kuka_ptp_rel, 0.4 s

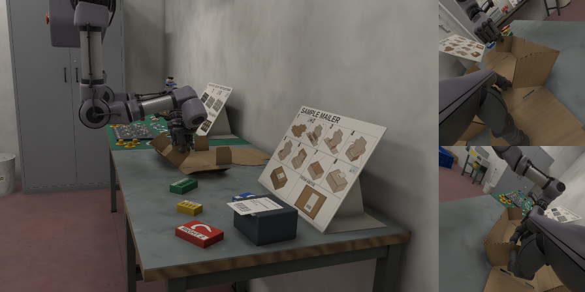R joints -7 -3 111 47 -100 -81, 333 -108 66, 1 21 -98, -1 98 21, 0, tips 12 38 108, 21 50 110, 5 45 63, -12 43 55, -28 40 51. L joints 3 -7 93 32 -94 -86, 390 123 15, 1 -2 -100, -3 100 -2, 96, tips 13 10 122, 26 -106 124, 5 -109 125, -16 -107 122, -39 -101 104. Torso joints 581. Base. Camera -48 -1474 420, 36 91 -23, 93 -36 3

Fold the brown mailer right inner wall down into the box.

R: PTP_REL {A1 0.00, A2 -0.27, A3 0.42, A4 -0.35, A5 -0.54, A6 0.14}
L: PTP_REL {A1 -0.05, A2 0.04, A3 0.03, A4 0.03, A5 0.00, A6 -0.01}
L: GRIP(87.2)
L: SET_middle({middle_x 0.0, middle_y 1.8, middle_z 0.9})
